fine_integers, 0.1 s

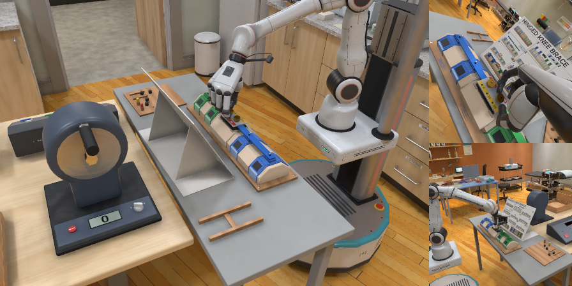R 556 -55 94, 0 0 -100, 84 54 0, 12, tips 13 41 154, 37 87 156, 9 63 99, -14 59 88, -30 58 79. Base. Camera 1108 1013 825, -34 -73 -59, -91 41 2
55620,-5522,9388,15115,27514,-25,1245,1258,4120,15425,3675,8692,15623,928,6299,9891,-1384,5939,8815,-3042,5785,7919,0,0,0

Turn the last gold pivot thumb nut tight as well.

55613,-5534,9409,15122,27508,-27,335,858,4820,15425,3975,8092,15623,926,6298,9902,-1389,5939,8835,-3005,5789,7917,8,-1,-1
